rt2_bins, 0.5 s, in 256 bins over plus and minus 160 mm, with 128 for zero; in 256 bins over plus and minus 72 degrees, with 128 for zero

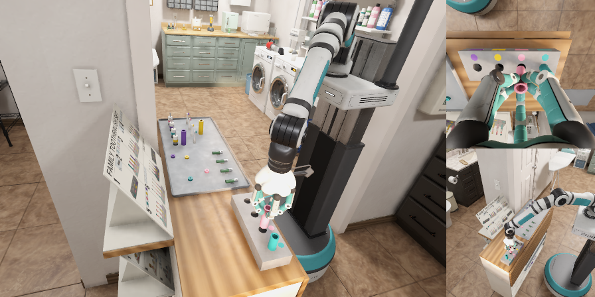R 585 441 125, 0 0 -100, 86 52 0, 18, tips 0 -16 146, 16 -5 146, 10 14 147, -11 15 147, -16 -5 146. Base. Camera 933 850 632, -36 -77 -53, -93 37 9

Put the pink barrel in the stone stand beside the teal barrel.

0 128 130 122 128 128 128 249 128 128 128 128 128 129 129 128 128 129 128 128 128 128 128 128 128 128
